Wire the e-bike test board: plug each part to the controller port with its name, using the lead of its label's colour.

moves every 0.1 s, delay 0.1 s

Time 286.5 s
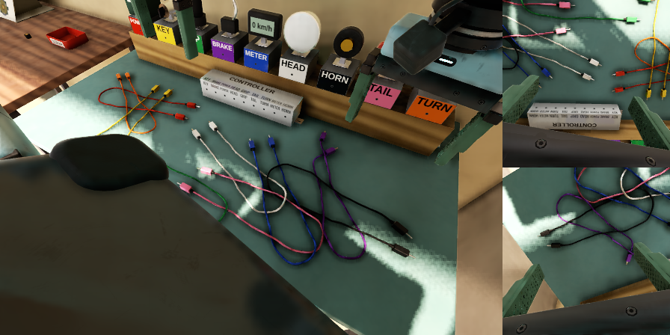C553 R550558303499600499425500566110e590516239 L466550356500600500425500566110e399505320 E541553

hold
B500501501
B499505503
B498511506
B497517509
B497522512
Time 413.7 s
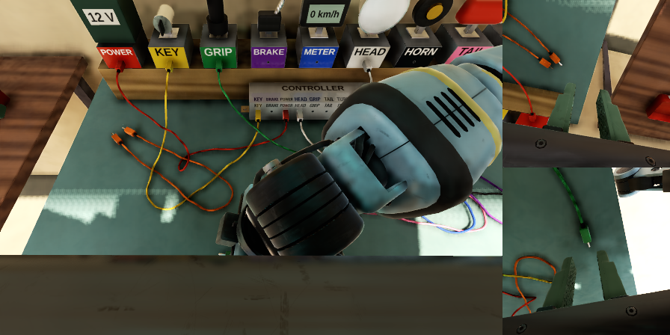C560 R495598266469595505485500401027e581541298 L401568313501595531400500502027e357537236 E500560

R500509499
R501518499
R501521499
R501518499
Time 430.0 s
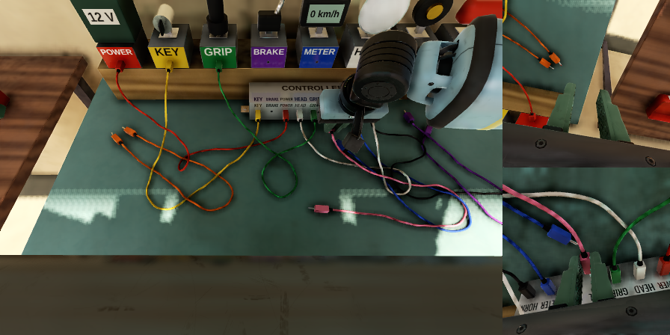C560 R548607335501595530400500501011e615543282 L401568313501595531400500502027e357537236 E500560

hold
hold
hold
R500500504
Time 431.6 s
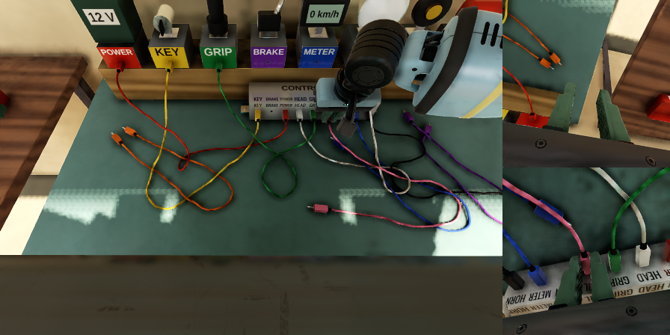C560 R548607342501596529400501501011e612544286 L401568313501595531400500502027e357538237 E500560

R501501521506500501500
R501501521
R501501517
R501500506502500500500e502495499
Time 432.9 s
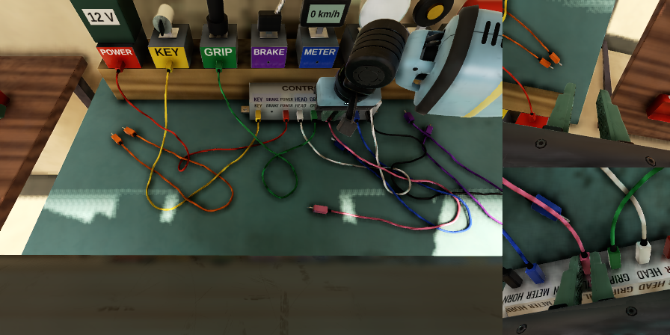C560 R549607342501596530400500501011e612543285 L401568313501595531400500502027e357537236 E500560

R500499504499500500509
hold
hold
hold
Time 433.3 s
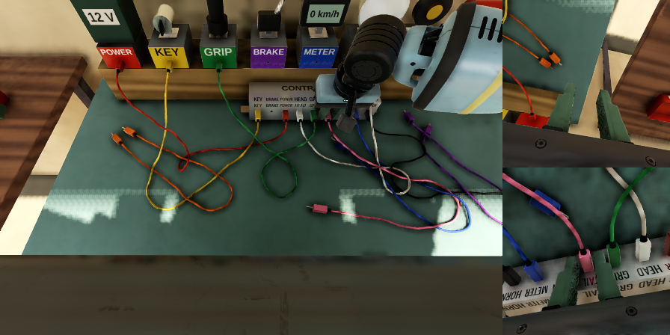C560 R548607344501596529400500501020e611543285 L401568313501595531400500502027e357537236 E500560

hold
R500491499
R500479497
R502467494
R504460491500499500500
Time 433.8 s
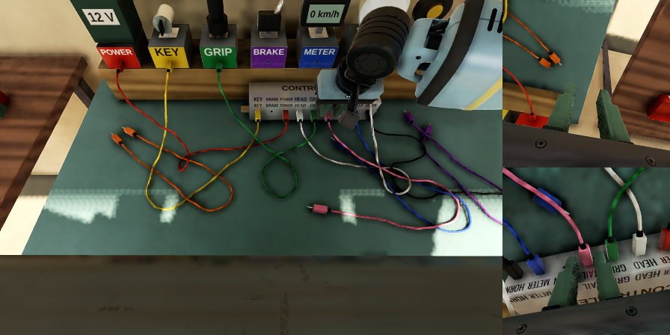C560 R549601343501596529400500501020e613540284 L401568313501595531400500502027e357537236 E500560

R508454489500497500500e513476490
R513456487500495500500
R515465487499489500500
R516477487499484500500
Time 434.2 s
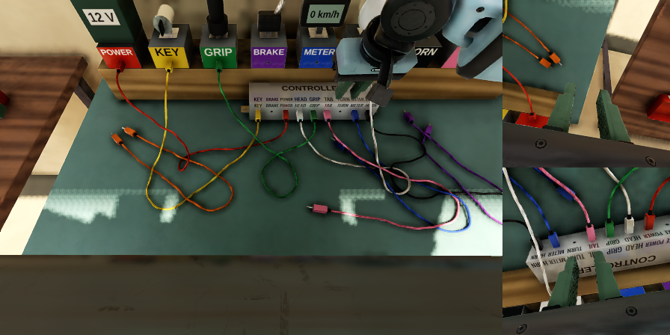C560 R553583338499596529400500495020e619532279 L401568313501595531400500502027e357538236 E500560

R516485488499482500500
R515491488499481500500
R512498490500481500500
R510507492500482500500
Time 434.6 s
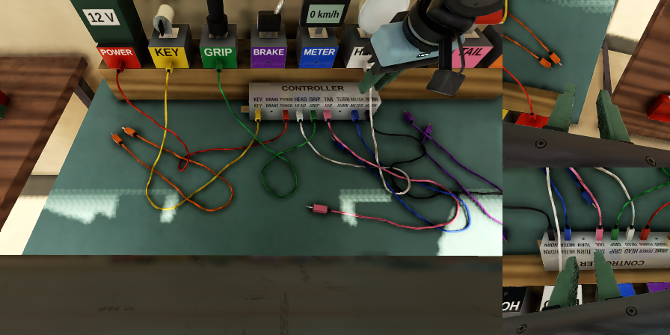C560 R559577332491596527405500468020e627532271 L401568313501595531400500502027e357538236 E500560

R506522495500482500500
R502536498501483501500e508514492
R498546498501486501500e505516495
R494549495501490500500
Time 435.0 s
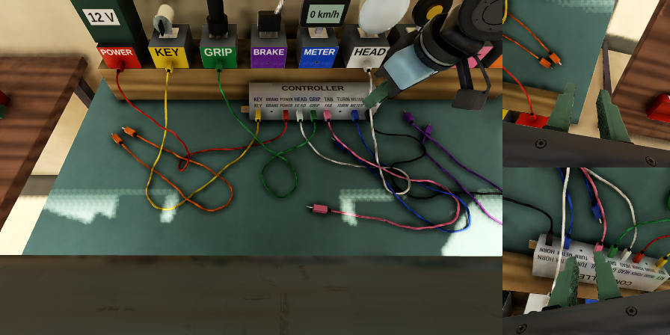C560 R561588330483595524416499445020e630537268 L401568313501595531400500502027e357537236 E500560

R490546492501494500500
R488542489
R489531490
R493521493
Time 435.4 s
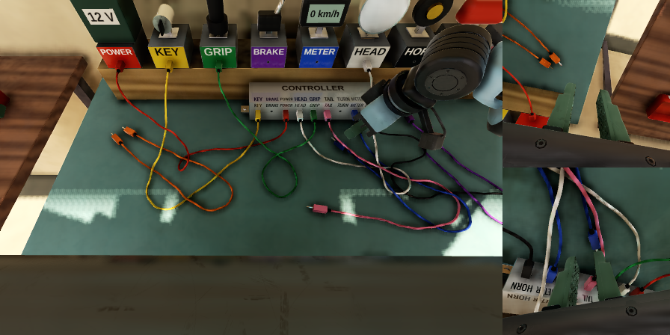C560 R557607327481595524421500439020e629545269 L401568313501595531400500502027e357537236 E500560

R496511496
hold
hold
hold
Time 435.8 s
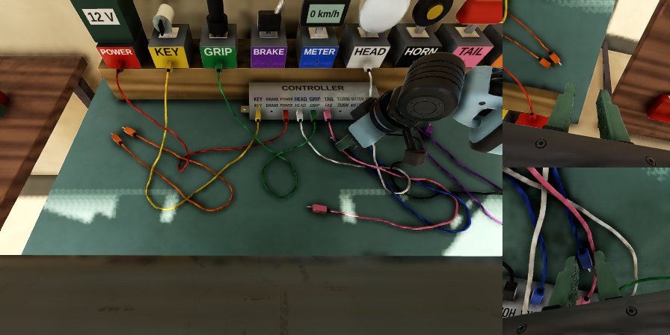C560 R555611325481595524421500439020e628547269 L401568313501595531400500502027e357537236 E500560

R501503502500498500497
R501505504500496500500
R501506504499496500500
R500505502
R499504500
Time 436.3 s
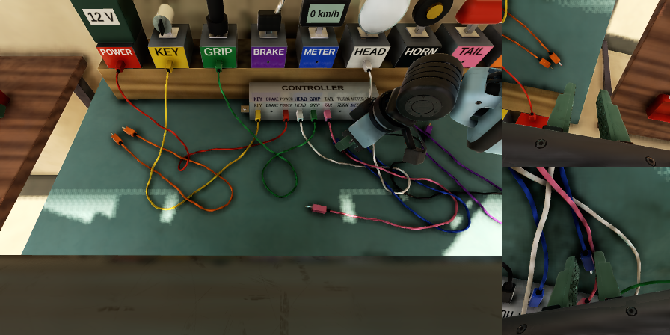C560 R556612327480595523423500436020e628547270 L401568313501595531400500502027e357537236 E500560

hold
hold
R501500500500500500483
hold
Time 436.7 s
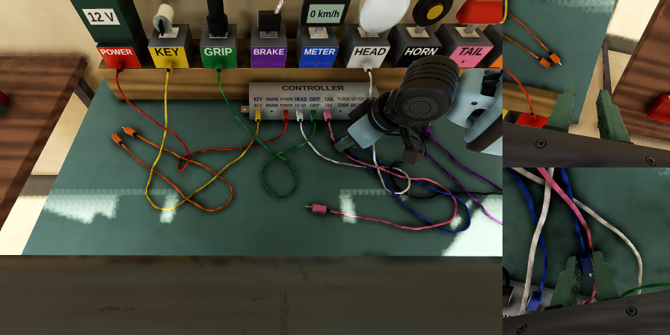C560 R555613327480595523424499435012e628548270 L401568313501595531400500502027e357537236 E500560

R500500500
hold
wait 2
R500490500e501492500
R500480500500502500500
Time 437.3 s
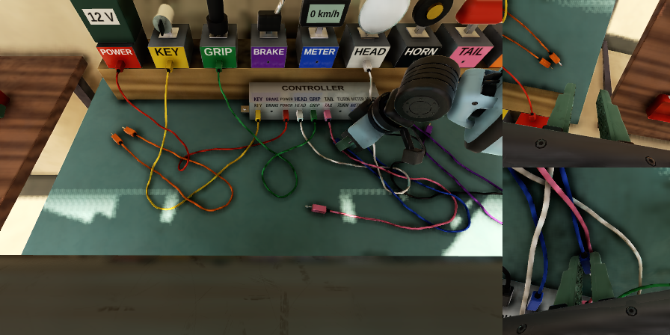C560 R556613327480595522424499435011e628547270 L401568313501595531400500502027e357537236 E500560

R499472501500507500500
R498469501499512500500
R495465503499516499500
R490464505500517499500
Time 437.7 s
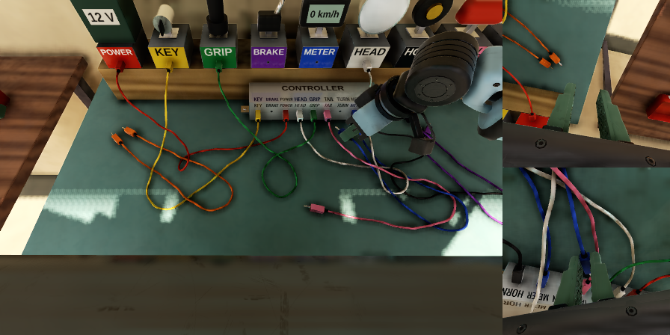C560 R555603327482595524418499443011e628543270 L401568313501595531400500502027e357537236 E500560

R484465508500518499500e483482518
R481468511500518500500e479481520
R479472516500518500500
R478477520501518500500
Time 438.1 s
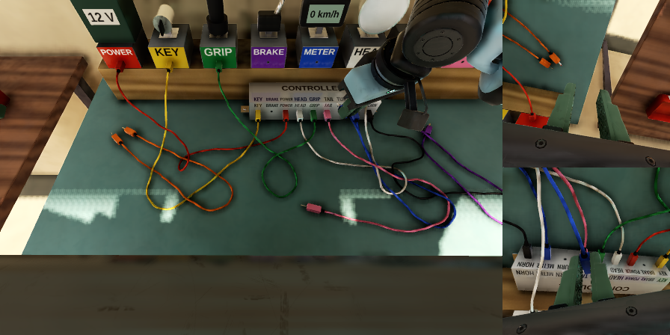C560 R548587331491596528405500470011e619535280 L401568313501595531400500502027e357537236 E500560

R481489526501518500500
R486499532502517500500
R491507534502513501500
R495510533501509500500
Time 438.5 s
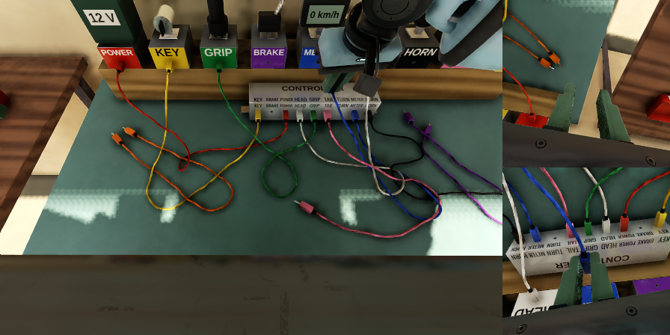C560 R541583343499595530400501495011e607534288 L401569313501595531400500502027e357538236 E500560

R497510528501505500500e484503509
R499507522e489502506
R500503512e494499503
Re498501501
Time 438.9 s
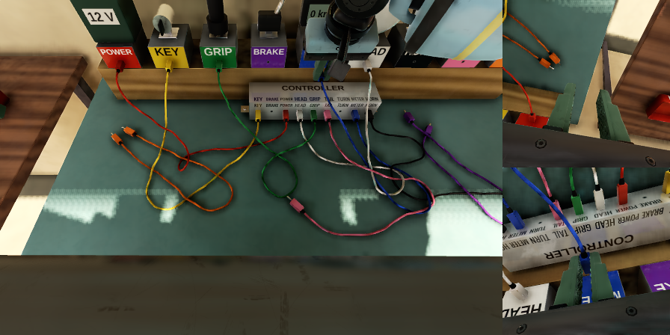C560 R540586354501595531400500501011e602534291 L401568313501595531400500502027e357537236 E500560

hold
hold
R500499504
R500499507
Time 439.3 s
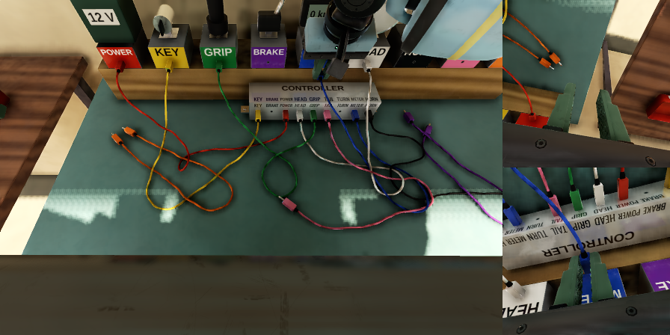C560 R540587354501595531400500501011e601535291 L401568313501595531400500502027e357537236 E500560

R500500507
R500500507
R500500508
R500500510
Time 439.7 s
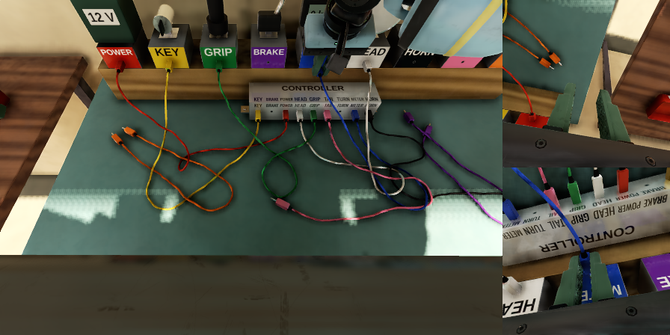C560 R540587358501595531400500501011e600535292 L401568313501595531400500502027e357537236 E500560

R500500507
hold
hold
hold
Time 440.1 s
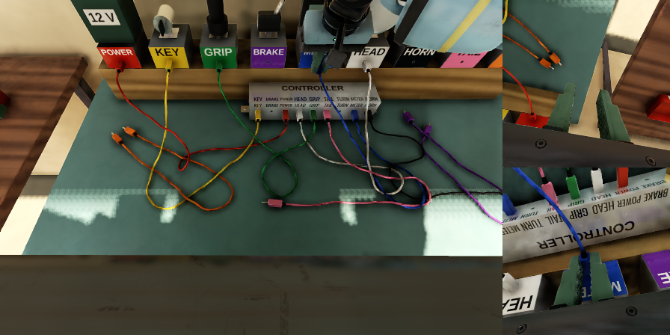C560 R540587359501595530400500501011e599536293 L401568313501595531400500502027e357538237 E500560

R500500505
R500500511503500500500
R500501517504500500500
R500501519505500500500
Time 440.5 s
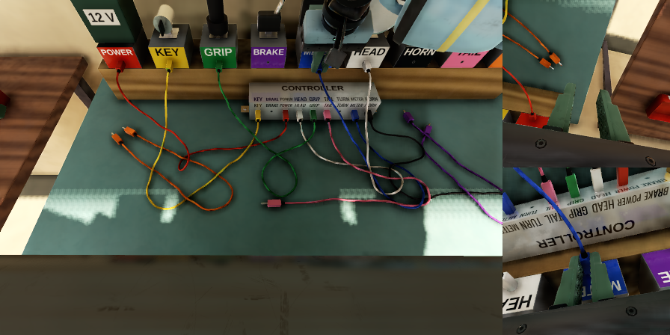C560 R540587360501595530400501501011e597536294 L401568313501595531400500502027e357538237 E500560

R501501520506500501500
R501501520
R501501516
R501500509504500500500e501497500
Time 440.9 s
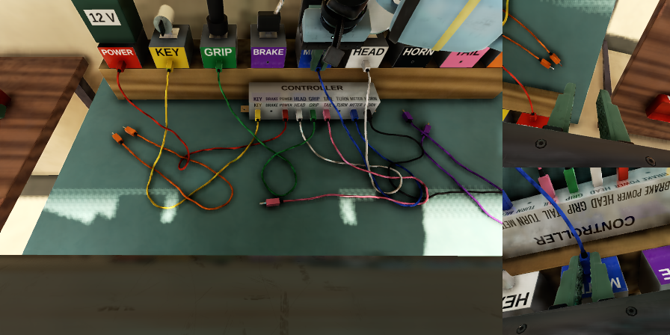C560 R540587362501595531400500501011e597536294 L401568313501595531400500502027e357538238 E500560

R500500503502500500500e504496498
R500500502
R500500502
hold
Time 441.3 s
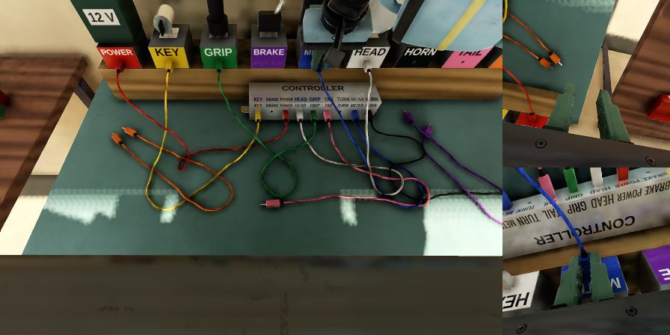C560 R540587361501595531400501501011e598535293 L401568313501595531400500502027e357537236 E500560

hold
R500500501
R500500499500500501510
R500500499500500501509
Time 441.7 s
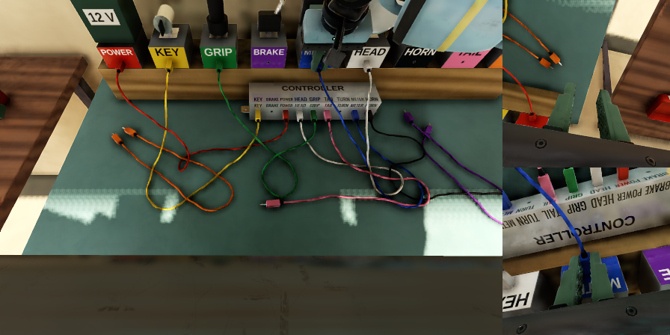C560 R540587361500595532400500501021e598535293 L401568313501595531400500502027e357537236 E500560

hold
hold
hold
hold
R500491496
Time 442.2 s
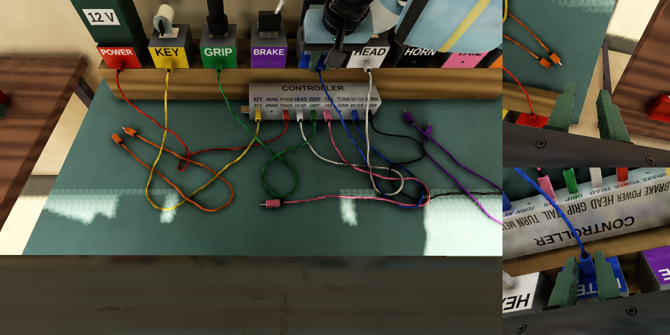C560 R540587360500595532400500501020e599535292 L401568313501595531400500502027e357537236 E500560

R500482490
R500479478
R502483467500499500500
R513491464499498500500e527494485
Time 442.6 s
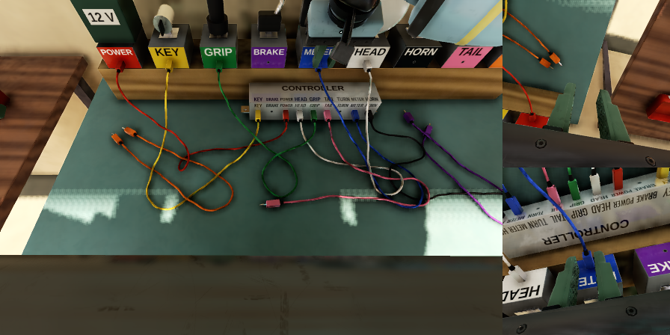C560 R541579352500595532400500500020e604532290 L401568313501595531400500502027e357537236 E500560

R527500468499497500507e533497480
R541505480499497500500e536502476
R549505492499498500500e535505474
R552503500499498500500e531505474
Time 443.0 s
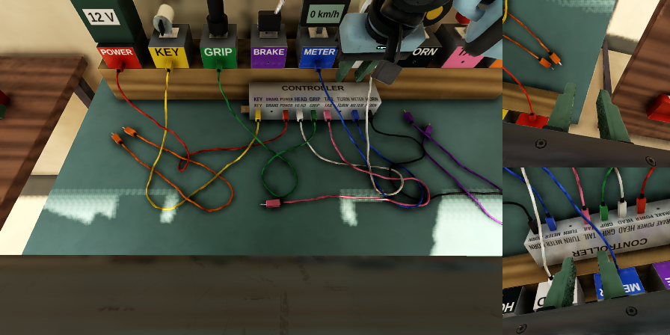C560 R556580343499595532400500497027e618532280 L401568313501595531400500502027e357537236 E500560

R552503503499497500500e528503474
R552504505499497500500
R551507506500497500500
R549515505500498500500
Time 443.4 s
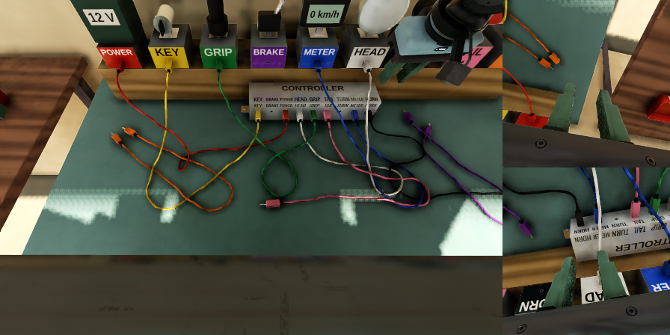C560 R578582344497595531400499492027e629535269 L401568313501595531400500502027e357537236 E500560

R545524504499498499500
R541531504499498499500
R537534505500498500500
R532536503500498500500
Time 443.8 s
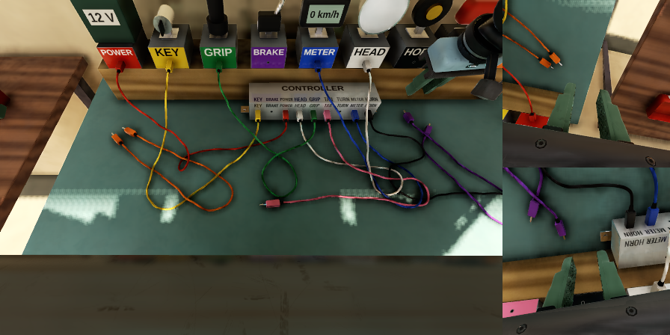C560 R596594346496595530401499489027e635540261 L401568313501595531400500502027e357538236 E500560

R524534501500498500500e505508492
R513528500
R503521500
R499512500
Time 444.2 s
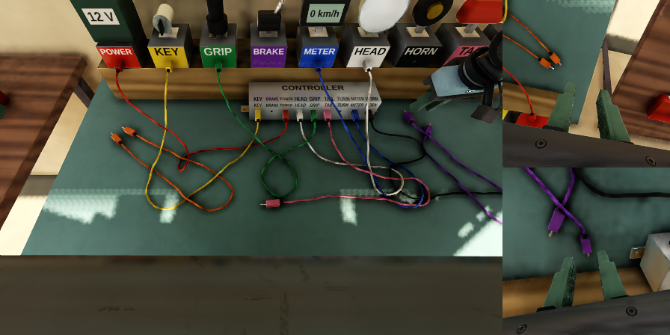C560 R602606346495595530401499487027e636543260 L401568313501595531400500502027e357537236 E500560

R500504500
hold
hold
R499507500500502500500
R498514500500504500500
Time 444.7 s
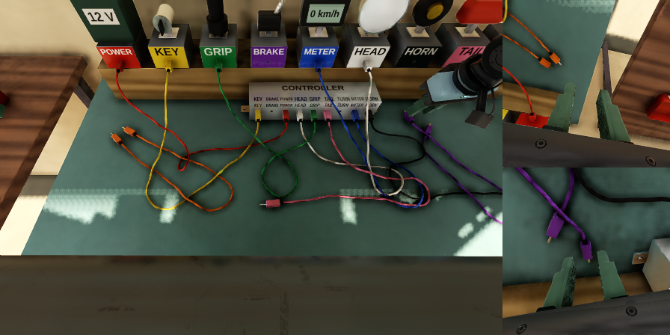C560 R602607346496595530401499487027e636543260 L401568313501595531400500502027e357537236 E500560

R499517500500504500500
R500514500500503500500
R500511499
R500507500
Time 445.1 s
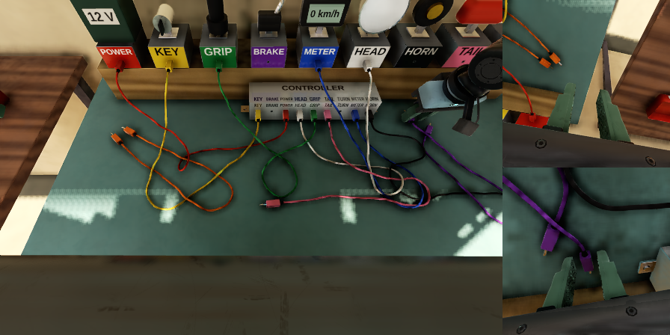C560 R602614346497595530400499493027e635546261 L401568313501595531400500502027e357537236 E500560

R500504500
hold
hold
R500502500500500500473
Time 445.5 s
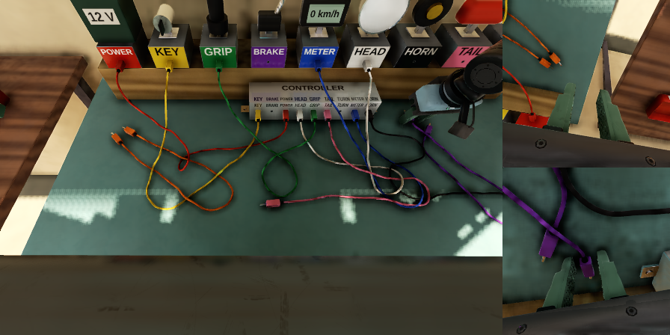C560 R602614346497595530400499493027e635546261 L401568313501595531400500502027e357537236 E500560

hold
hold
hold
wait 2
R500493500
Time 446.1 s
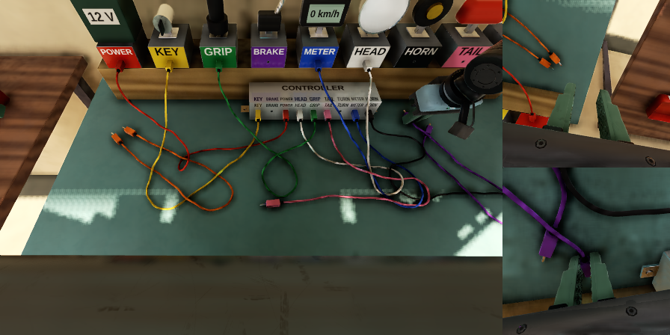C560 R602614346497595530400499493011e635546261 L401568313501595531400500502027e357537236 E500560

R500481500
R498467499e503485497
R494459497501501500500
R485456493
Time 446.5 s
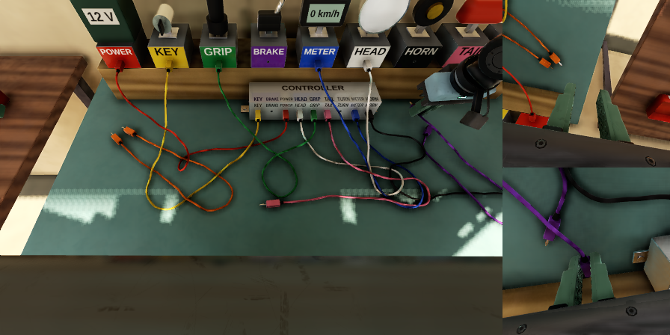C560 R601602345497595531400500493011e636541259 L401568313501595531400500502027e357537236 E500560

R476457488
R469461485501501500500
R464466483
R460475480501501500500
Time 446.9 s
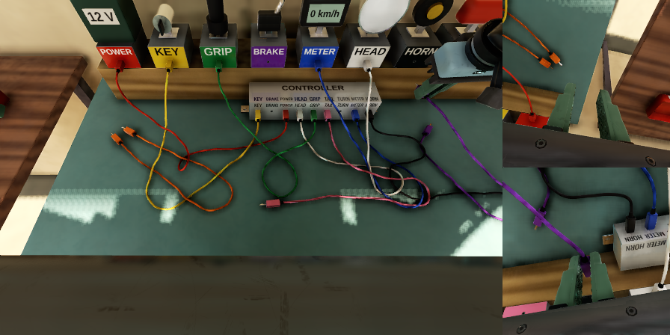C560 R589585339498595532400500495011e636537260 L401568313501595531400500502027e357537236 E500560

R456483478e493490510
R454492477501501500500
R454499477
R454507477501501501500
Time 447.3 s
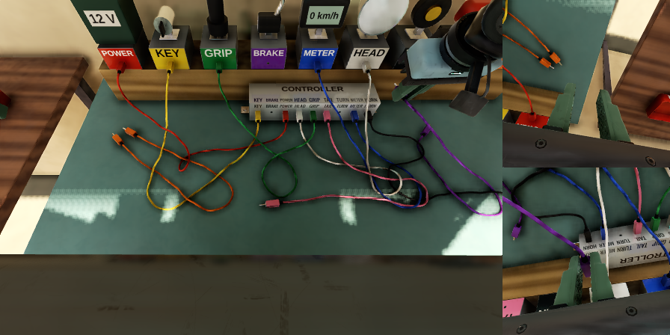C560 R569582330499594534400501496011e632535266 L401569313501595531400500502027e357538236 E500560

R454511477e483500521
R455516477501501500500
R455518479
R454516479501501500500
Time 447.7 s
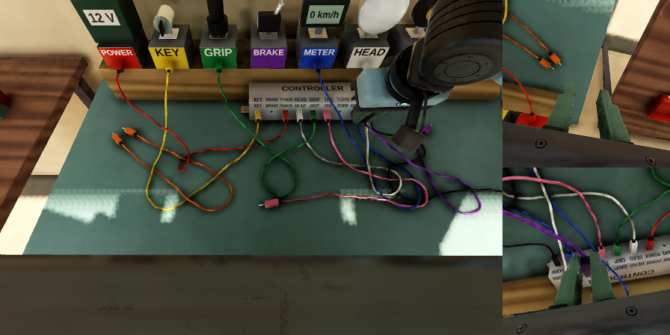C560 R550588320500593535400501498011e623536276 L401569313501595531400500502027e357538236 E500560

R453510480501501501500
R452505482e461500529
R450505487501501501500e455499529
R453510501501501500500
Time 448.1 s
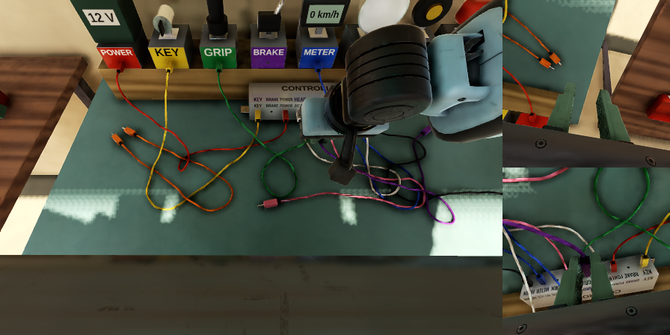C560 R529591313500593537400500499011e606537289 L401568313501595531400500502027e357537236 E500560

R458517515501501500500
R470525528
R481529535502500501500
R492529536502500501500e489513503
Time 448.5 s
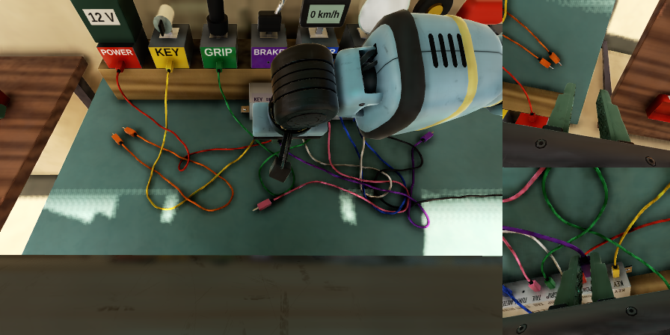C560 R516601323500592538400500500011e592543295 L401568313501595531400500502027e357537236 E500560

R499525534
R501517529501500500500
R501510522
R500504512
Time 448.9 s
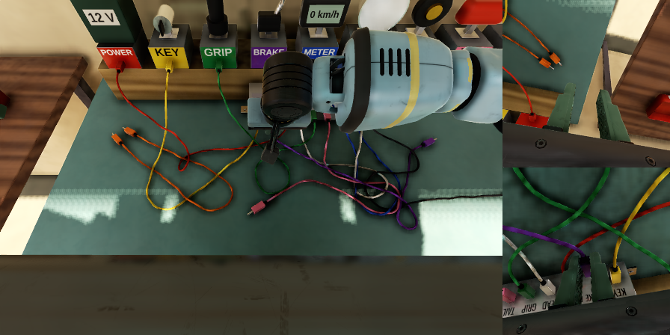C560 R515609336500592539400500501011e589547296 L401568313501595531400500502027e357537236 E500560

R500501504
hold
hold
hold
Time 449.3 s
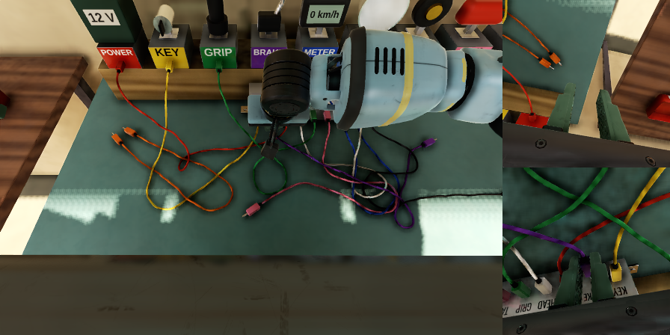C560 R515609337500592539400500501011e589547296 L401568313501595531400500502027e357538236 E500560

hold
hold
hold
hold
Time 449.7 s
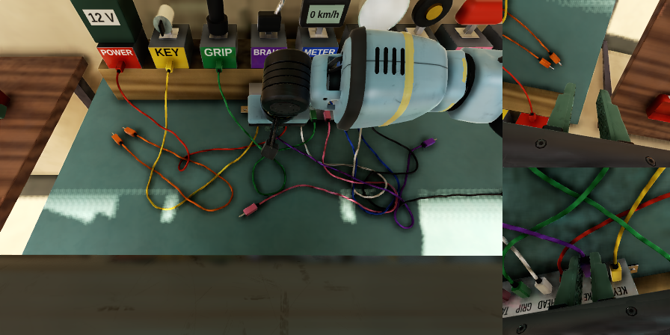C560 R515609337500592539400500501011e589547296 L401568313501595531400500502027e357538236 E500560

hold
hold
hold
R500500504
R500500507
